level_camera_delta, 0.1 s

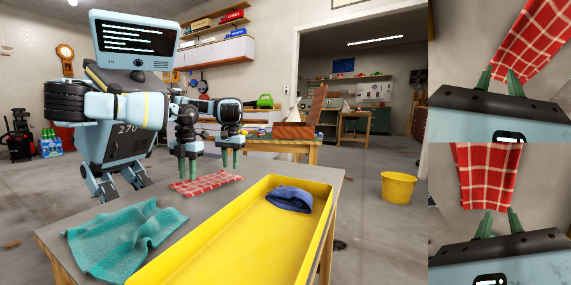R -96 236 664, -1 100 0, 85 1 -52, 33. L 60 235 783, 0 100 0, -86 0 52, 33. Base. Camera 302, 0 18 98, 100 2 0

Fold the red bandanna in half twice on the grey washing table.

R498495504500491500500 L490494497500490501500 B500500500
